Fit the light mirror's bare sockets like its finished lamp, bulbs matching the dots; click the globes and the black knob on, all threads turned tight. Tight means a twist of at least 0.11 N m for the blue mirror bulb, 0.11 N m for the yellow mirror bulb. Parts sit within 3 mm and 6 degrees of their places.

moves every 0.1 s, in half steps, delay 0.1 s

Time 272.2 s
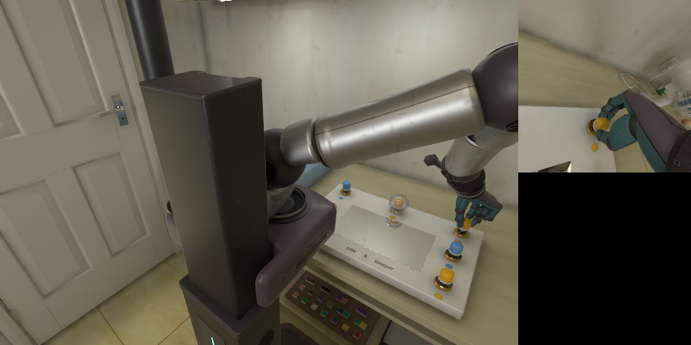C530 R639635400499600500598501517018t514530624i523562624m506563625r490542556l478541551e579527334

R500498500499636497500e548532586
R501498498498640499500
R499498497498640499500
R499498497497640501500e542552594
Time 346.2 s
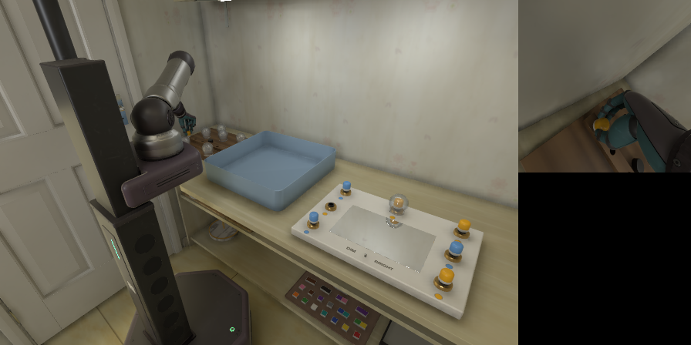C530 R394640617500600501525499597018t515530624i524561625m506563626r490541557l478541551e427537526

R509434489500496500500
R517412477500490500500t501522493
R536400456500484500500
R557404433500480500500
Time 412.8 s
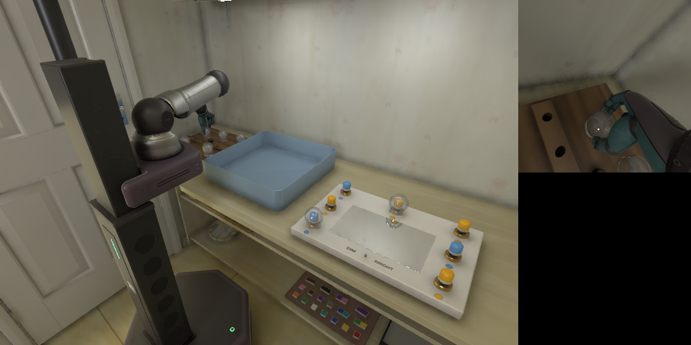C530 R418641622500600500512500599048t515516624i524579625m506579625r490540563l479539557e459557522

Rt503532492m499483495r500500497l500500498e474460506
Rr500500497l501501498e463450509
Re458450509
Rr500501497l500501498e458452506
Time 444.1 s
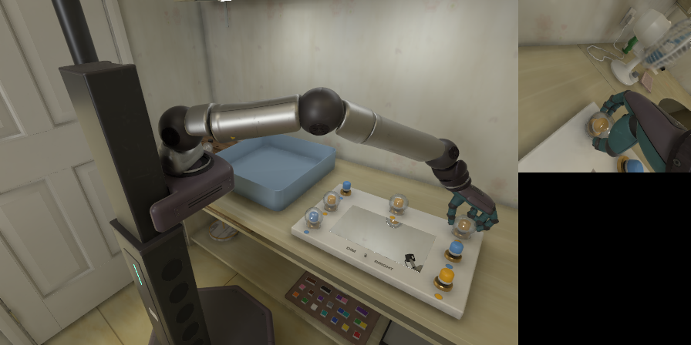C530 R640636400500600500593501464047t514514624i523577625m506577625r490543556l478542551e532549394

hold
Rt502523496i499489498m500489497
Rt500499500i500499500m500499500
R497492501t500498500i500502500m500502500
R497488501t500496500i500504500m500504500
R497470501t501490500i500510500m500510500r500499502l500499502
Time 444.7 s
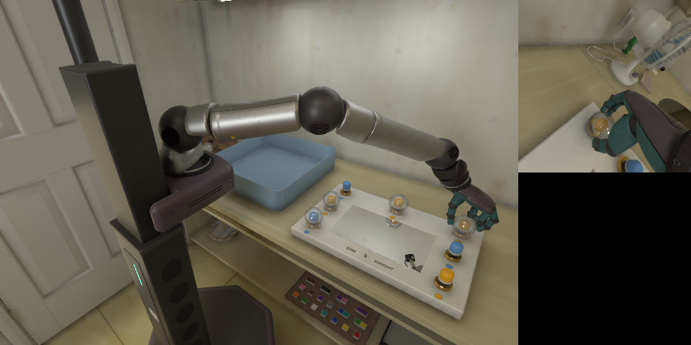C530 R640635400500600500593500464052t514512624i523579626m506579625r490543556l478542551e532548394

R495450502t501492500m500510500r500496503l500499504
R484434507500498500500t501496500i500505500m500505500r500499505l500499503
R471426520500496500500t501501500r500499503l501498503e480428496
R442438543500488500500r500501505l501499503e468404496
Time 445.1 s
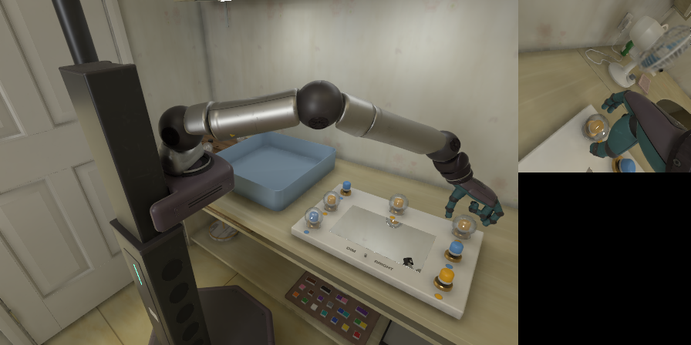C530 R639628401500600500594500465069t515504625i523588626m506588625r490541560l478540555e530541393

R414452565500482500500l501499504
R390470579500476500500t500501500l500500503
R379482586500474500500r500500502
R375492591499472502500
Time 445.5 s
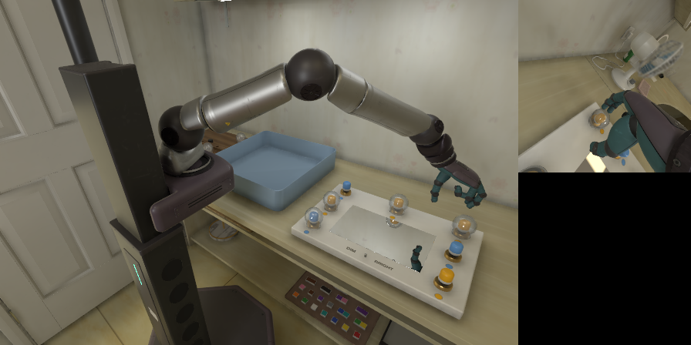C530 R628621409501600500596499472067t515506625i523588626m506588625r490541564l478539559e525527393

R375496593501472503500r500499501
R374498592501472503500r500499501l501500500
R374498592502472501500
R374498592500472500500
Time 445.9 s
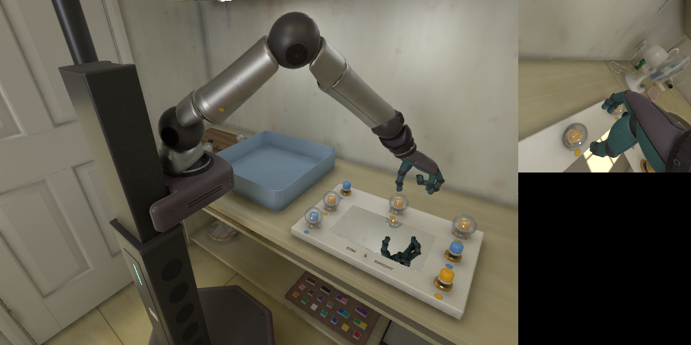C530 R607620426500600500599499489067t515506625i523588626m506588625r490540566l479539559e516510399

R373500594502472501500
R374500592501472503500
R374500592501474503500
R375500593499474502500
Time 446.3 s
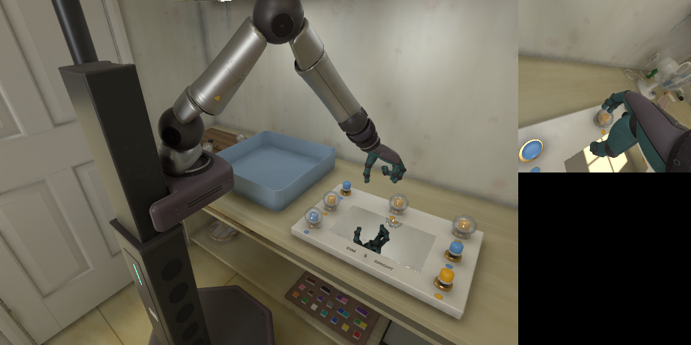C530 R590620439501600500600499503067t515506625i523588626m506588625r490540566l479539559e511502405

R375500593500472500500e474474513
R375500593500472500500e480482507
R376498592502472501500e484486507
R376498592502472501500e488488514
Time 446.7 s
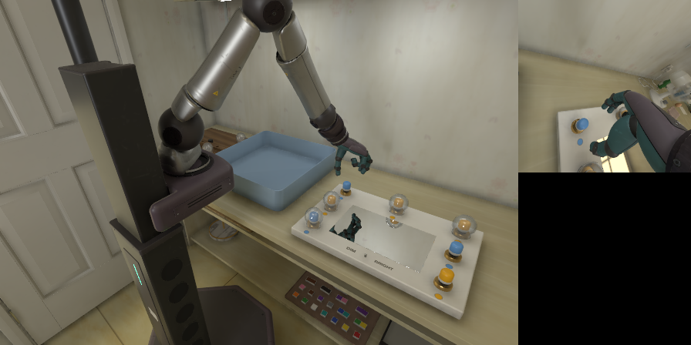C530 R570620454500600500598500517067t515506625i523588626m506588625r490540566l479539559e506498408

R376498592500472500500e491490520
R375498593500472500500e496494528
R376498592500472500500e498496533
R376498592500472500500e500498541
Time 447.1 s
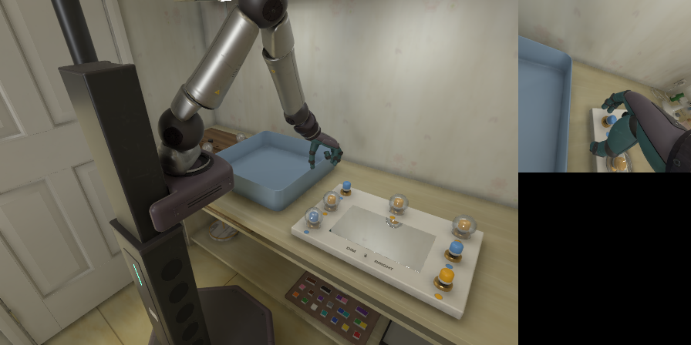C530 R551620469500600500595500532067t515506625i523588626m506588625r490540566l479539559e505496411

R376500592502472501500e503500548
R376500592502472501500e504504555
R376500592500472500500e506506560
R378498593500472500500e504510566
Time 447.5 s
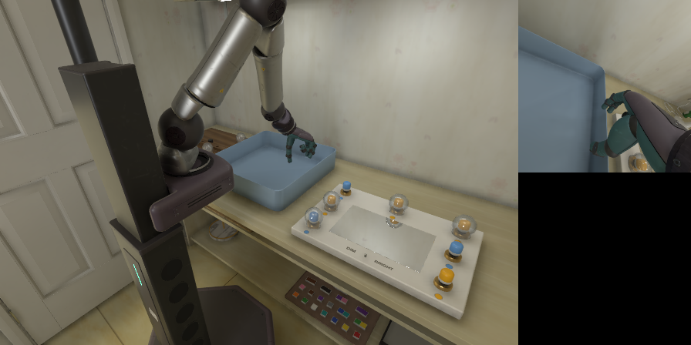C530 R529620486500600500588500548067t515506625i523588626m506588625r490540566l479539559e505496420

R376498592500472500500e506512572
R376498592500472500500e503514577
R376500592499472502500e500518582
R377500590501472503500e497520585
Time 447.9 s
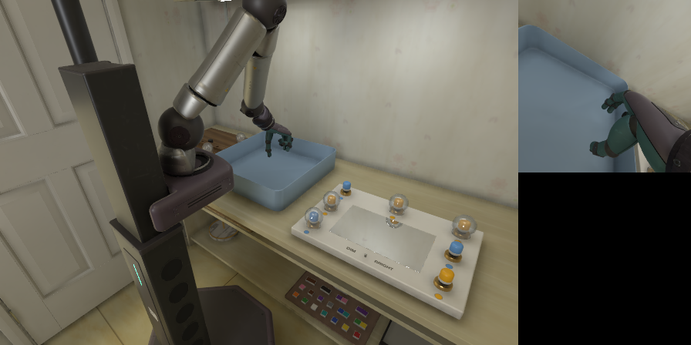C530 R510620501501600500579500561067t515506625i523588626m506588625r490540566l479539559e506498433

R376498592502472501500e495522588
R377498590500472500500e490526593
R376498592500472500500e485528594
R376498592500472500500e480532594
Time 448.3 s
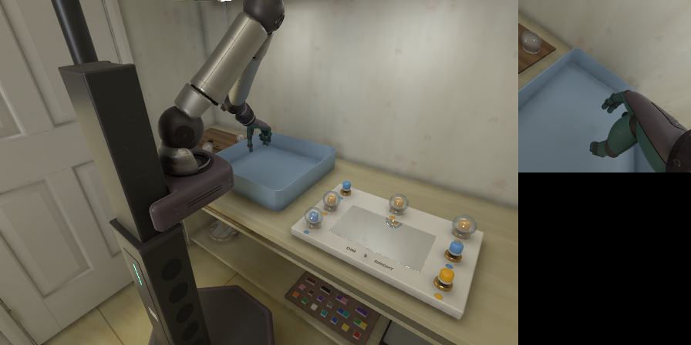C530 R490620516500600500569500573067t515506625i523588626m506588625r490540566l479539559e505502447

R377500590502474501500
R377498590502474501500
R377498590502472501500
R379498591500472500500e461538588
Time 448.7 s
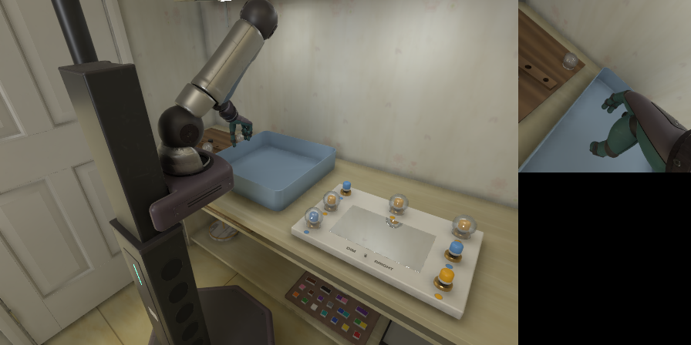C530 R474620529500600500559500581067t515506625i523588626m506588625r490540566l479539559e502506458

R379498591500472500500e460542585
R379498591500472500500e455546582
R377498590502472501500e449546579
R377498590502472501500e444548576
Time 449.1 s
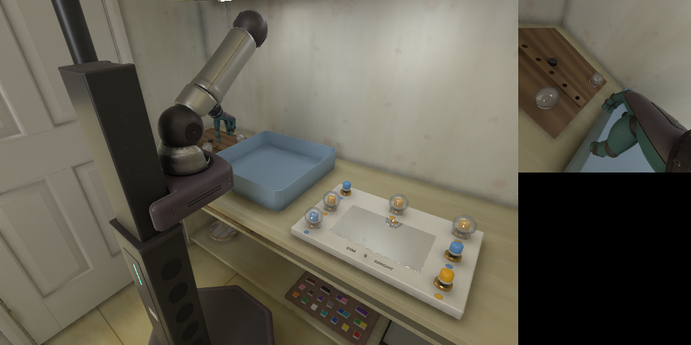C530 R454620544500600499546500589067t515506625i523588626m506588625r490540566l479539559e495512472

R377498590502472501500e441548575
R379498591502472501500e438552571
R379498591502472501500e433554568
R379498591502474501500e428558565
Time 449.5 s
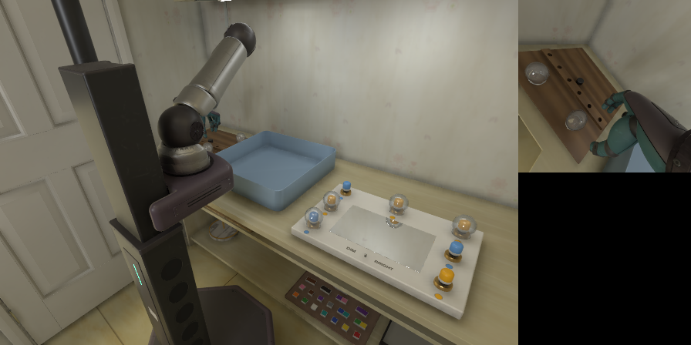C530 R432620561500600500529500596067t515506625i523588626m506588625r490540566l479539559e483522487

R378500588502474501500e422562562
R378502588502472501500e420568558
R380508589502472501500
R384520587502472501500
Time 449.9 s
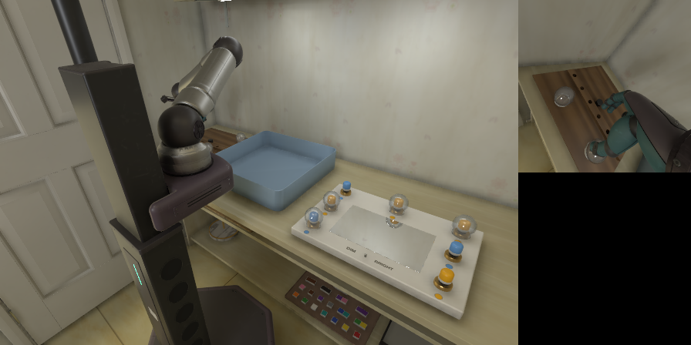C530 R415620575500600500517500599067t515506625i523588626m506588625r490540566l479539559e474529494

R394532581503474499500
R419546560503480499500
R447550537503486499500
R474538518
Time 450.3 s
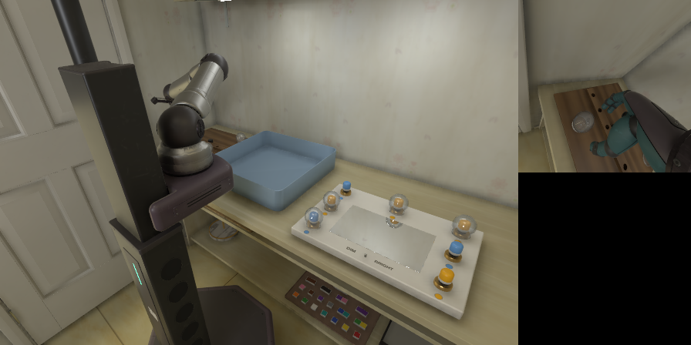C530 R398625588500600500502500600067t515506625i523588626m506588625r490540566l479539559e460542502

hold
hold
hold
hold
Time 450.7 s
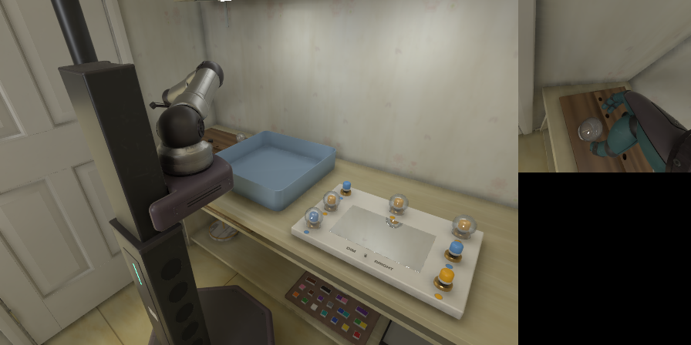C530 R395630591500600500499500600067t515506625i523588626m506588625r490540566l479539559e457547503

hold
hold
R502498496
R503498495
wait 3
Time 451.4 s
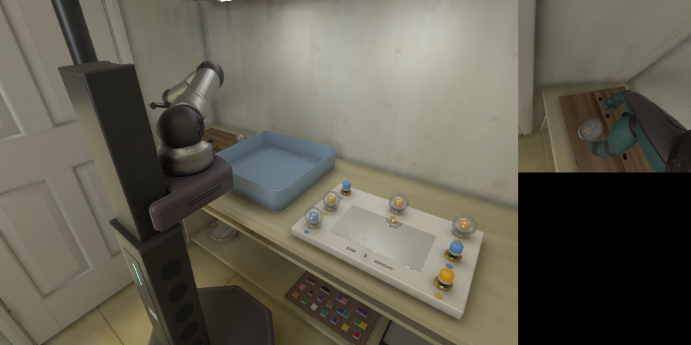C530 R395630590500600500499500600067t515506625i523588626m506588625r490540566l479539559e457546503

R501526498
R503554499
R501568498
R501560498
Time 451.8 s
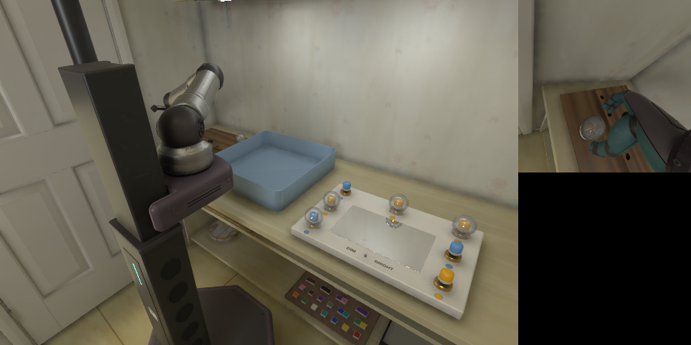C530 R395635591500600500499500600067t515506625i523588626m506588625r490540566l479539559e457548504

R500538496
R502520496500500500500
hold
R499500497
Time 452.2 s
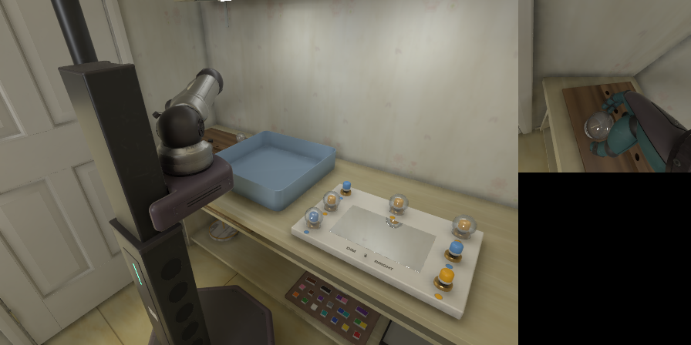C530 R396641590500600500499500600067t515506625i523588626m506588625r490540566l479539559e455553504

hold
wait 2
Rt500505500i500496500m501495500
hold
Ri500496500m500495500
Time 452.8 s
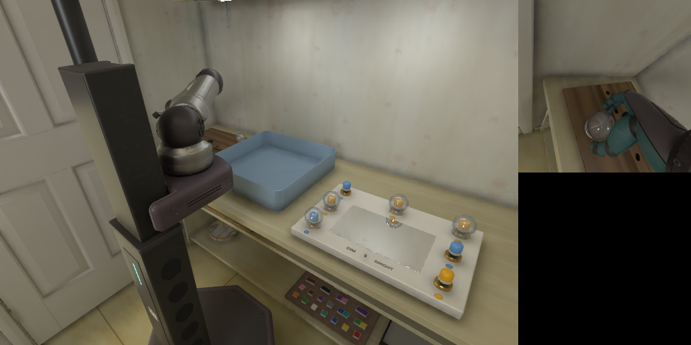C530 R395641590500600500499500600062t515508625i523586626m506585626r490540566l479539559e455553504

Rt500504500i500496500m500495500
Rt500504500i500496500m500495500
Rt500504500i500495500m500495500
Rt500499500i500495500m500499500
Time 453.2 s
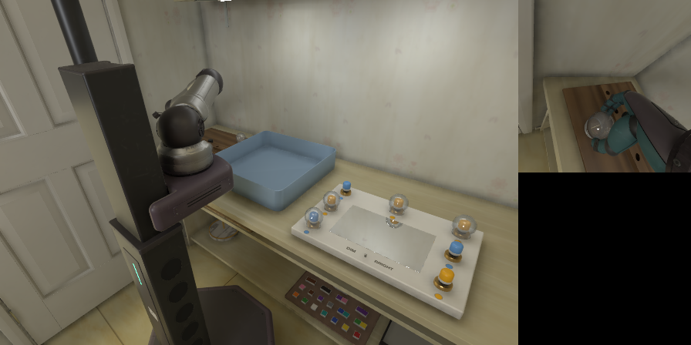C530 R395641590500600500499500600052t515512625i523579626m506579626r490540566l479539559e455553504

Ri500495500
Rt500506499i500498499m500496499
Rt501520498i500494499m500491498r500500498l500500498
Rt502531494i499488498m499486496r500500497
Rt502532493i499485498m499485496r500500497l501500497
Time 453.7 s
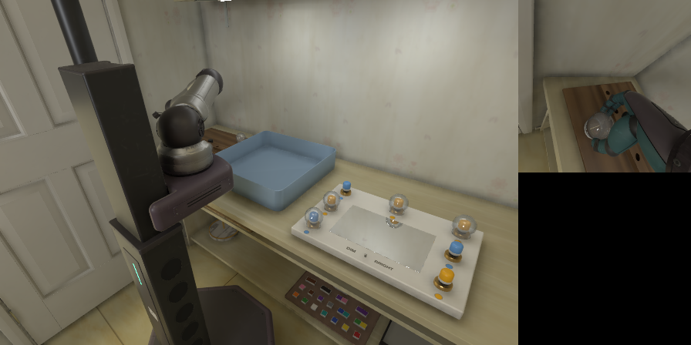C530 R395641590500600500499500600049t515514624i524578625m506578625r490540565l479539558e455553504

Rt502532492i498483497m499482495r500500497
R501496498i498482497m500482495r500500497l501501498
R501492498t503532492r500500497l500500498
R501478498m500483495r500500497l500500498
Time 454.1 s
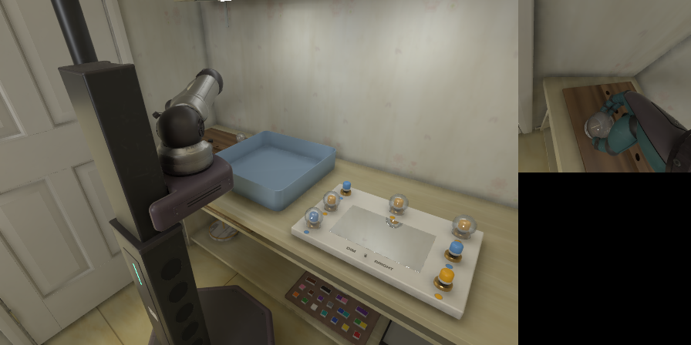C530 R395641590500600500499500600048t515515625i523577625m506577625r490540561l479540555e455553504

R502460496
R510428490r500501497l500501498
R522402480500502500500
R544388465500504500500
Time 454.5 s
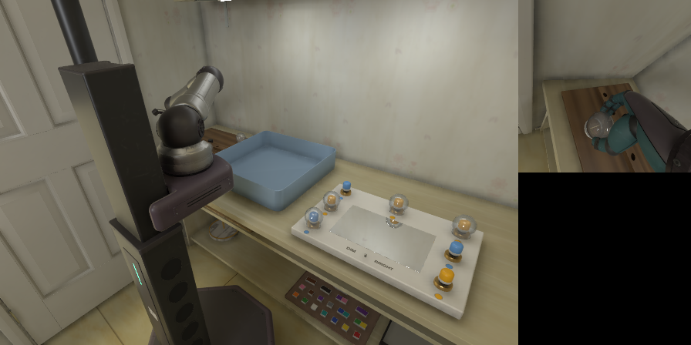C530 R396636590500600500499500600048t515515625i524577625m506577625r490540558l479540553e457550504

R566390447r499501499l500501499
R591410431500504500500
R606434419498504499500e604418443
R616458411497504501500r500502499l500501499
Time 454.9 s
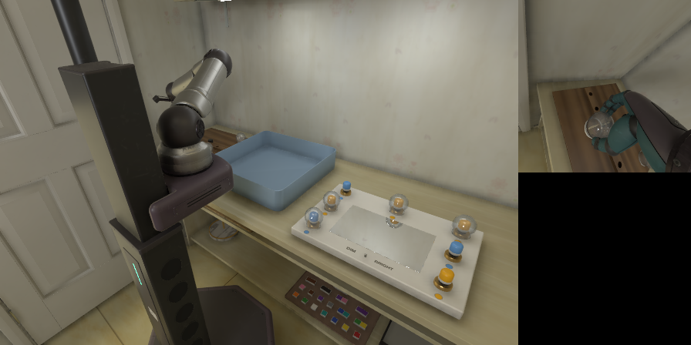C530 R407618582500600501501499600047t515515625i524577625m506577625r490542557l478541552e472532496

R619476408497504501500
R623488406500504500500
R624494404500504500500
R622498403498504499500
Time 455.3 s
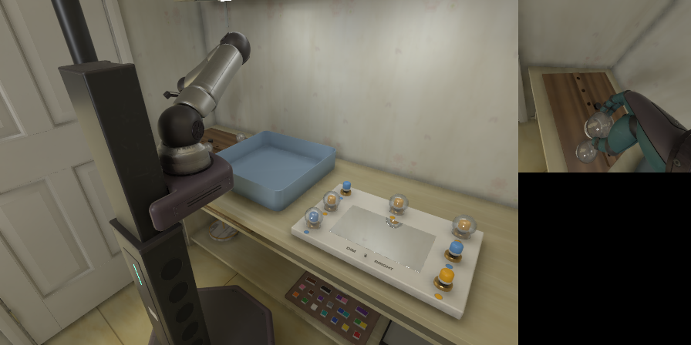C530 R423614570500600500503500600047t515515625i524577625m506577625r490543556l478542551e484524488

R622500403498504499500e580456409
R624500404498504499500e576460405
R624500404498504499500e571462400
R623498406500504500500
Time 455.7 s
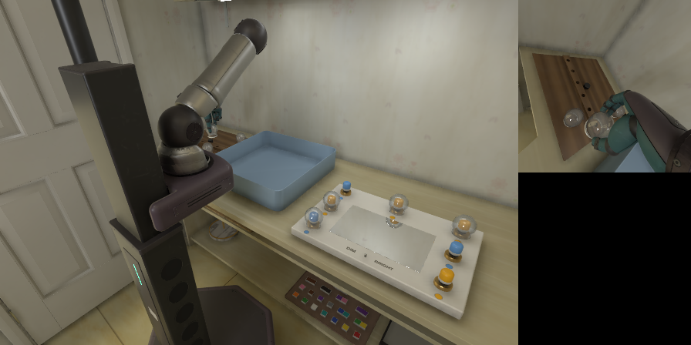C530 R445614553500600500506500600047t515515625i524577625m506577625r490543556l478542551e500514469

R623500406500504500500
R623500406499504502500e546464388
R624500404497504501500e539466384
R622498403498504499500e531468382
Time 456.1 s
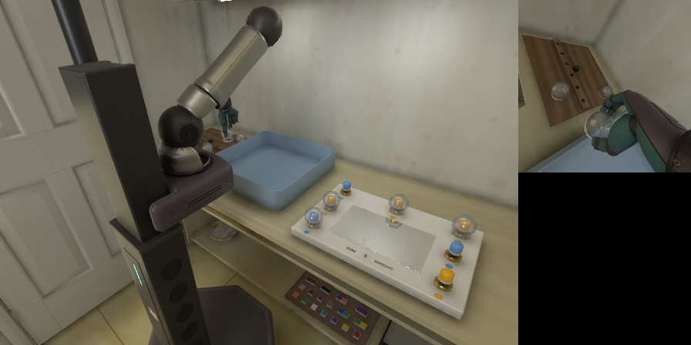C530 R463614541500600501508499600047t515515625i524577625m506577625r490543556l478542551e506509456

R621498405500504500500e520468385
R621498405500504500500e509466388
R623500406500504500500e496464395
R623500406500504500500e481462405
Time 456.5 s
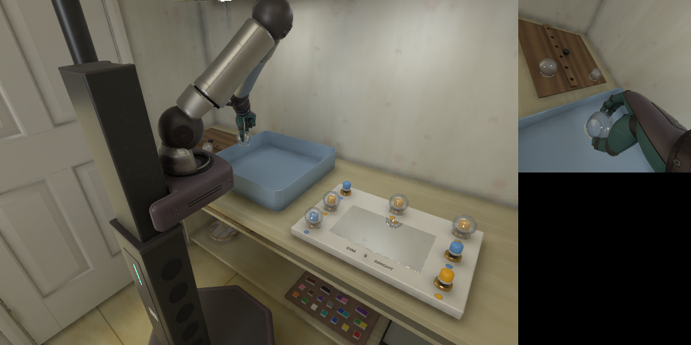C530 R482614526500600500510500599047t515515625i524577625m506577625r490543556l478542551e511504437

R620500406498506499500e463454427
R607502413e436442467
R596500425e408430518
R591498434500504500500e408438538
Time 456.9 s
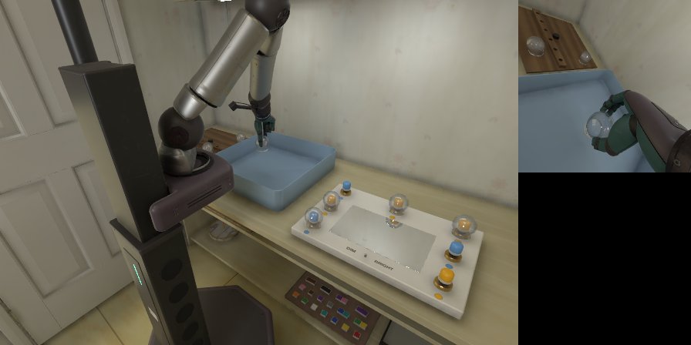C530 R503614509500600499513501599047t515515625i524577625m506577625r490543556l478542551e502494425

R598494431e435458526
R607494418500504500500e467480502
R617496409500504500500e493494487
R621498405500504500500e507502483
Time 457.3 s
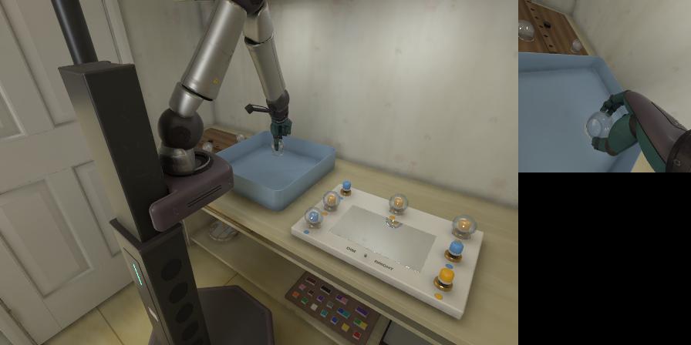C530 R517614500500600500514500599047t515515625i524577625m506577625r490543556l478542551e495489428

R621500405500504500500
R621500405498504499500
R621500405498504499500
R621500405498504499500
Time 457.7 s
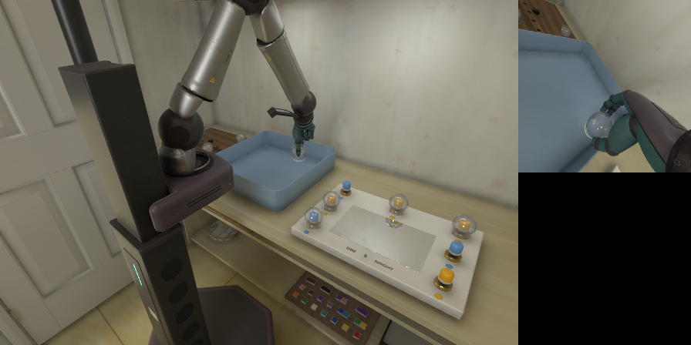C530 R539614483500600500517500599047t515515625i524577625m506577625r490543556l478542551e498491424

R621502405500506500500
R621506405
R619512408500504500500
R612520413500504500500e555548483
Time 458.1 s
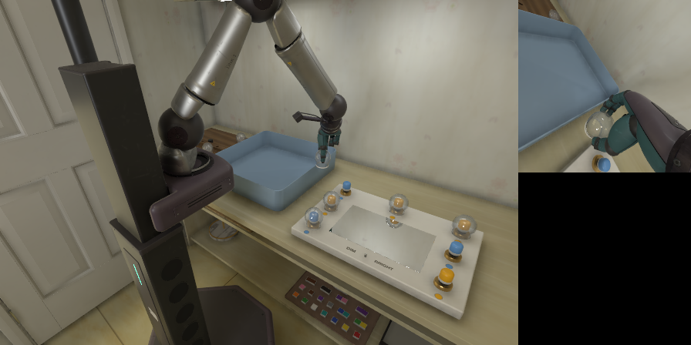C530 R556614470500600500519500598047t515515625i524577625m506577625r490543556l478542551e503494421

R586532431
R558538452
R530532475
R513518489499502497500
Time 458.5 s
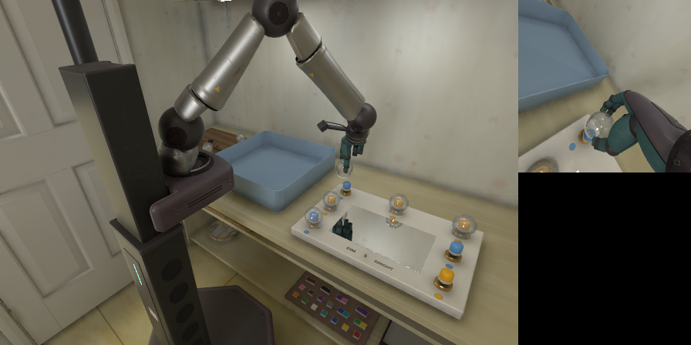C530 R572620458499600500520500598047t515515625i524577625m506577625r490543556l478542551e513503418

R503506495
hold
hold
hold
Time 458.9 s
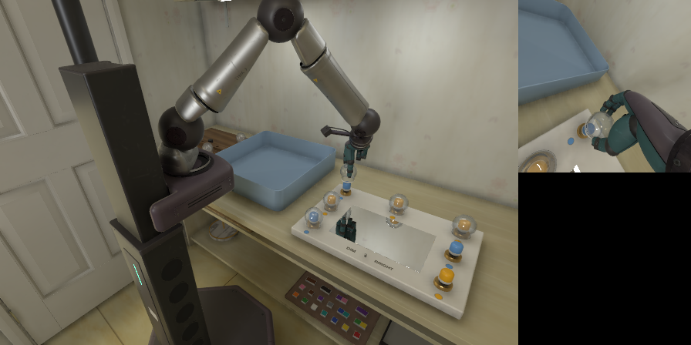C530 R573621457500600500521500598047t515515625i524577625m506577625r490543556l478542551e513504418

hold
hold
R495500502
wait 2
R497498501
hold
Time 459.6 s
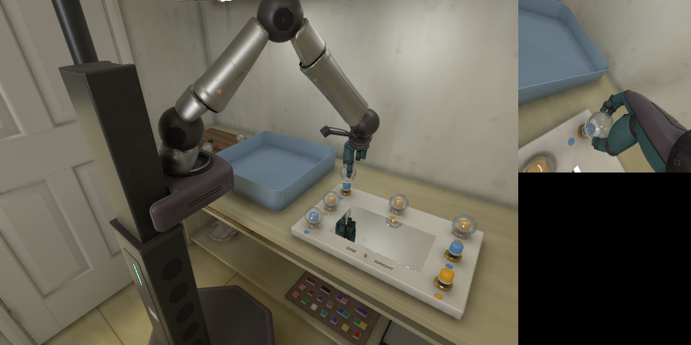C530 R573621458500600500521500598047t515515625i524577625m506577625r490543556l478542551e513504418

hold
R498512499
R498528499
R498550499
R497560501
